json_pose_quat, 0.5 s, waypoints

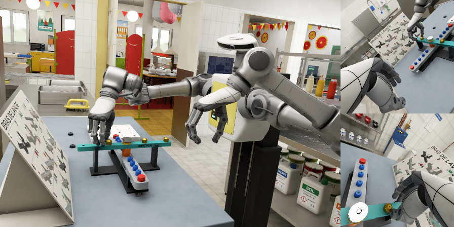R 694 162 121, 0 -1 -100, 58 81 0, 25, tips 15 28 134, 25 69 135, 7 70 135, -11 43 71. L 467 451 220, 0 0 -100, -97 26 0, 36, tips 14 -24 134, 25 -77 135, 7 -77 135, -11 -77 131. Base. Camera 841 1064 440, -38 -90 -23, -92 37 9
{"right": {"position": [0.694, 0.162, 0.121], "rotation": [0.001, 0.304, 0.953, -0.003], "gripper": 0.025, "thumb": [0.015, 0.028, 0.134], "index": [0.025, 0.069, 0.135], "middle": [0.007, 0.070, 0.135], "ring": [-0.011, 0.043, 0.071]}, "left": {"position": [0.467, 0.451, 0.220], "rotation": [0.001, 0.609, -0.793, -0.001], "gripper": 0.036, "thumb": [0.014, -0.024, 0.134], "index": [0.025, -0.077, 0.135], "middle": [0.007, -0.077, 0.135], "ring": [-0.011, -0.077, 0.131]}, "base": [0.000, 0.000, 0.000]}

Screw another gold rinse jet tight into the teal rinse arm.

{"right": {"position": [0.673, 0.155, 0.120], "rotation": [-0.001, 0.298, 0.955, -0.003], "gripper": 0.020, "thumb": [0.016, 0.034, 0.134], "index": [0.026, 0.069, 0.135], "ring": [-0.011, 0.044, 0.070]}, "left": {"position": [0.466, 0.452, 0.220], "rotation": [0.001, 0.609, -0.793, 0.000], "gripper": 0.037, "thumb": [0.014, -0.024, 0.133], "middle": [0.007, -0.076, 0.135], "ring": [-0.011, -0.077, 0.132]}, "base": [0.000, 0.000, 0.002]}
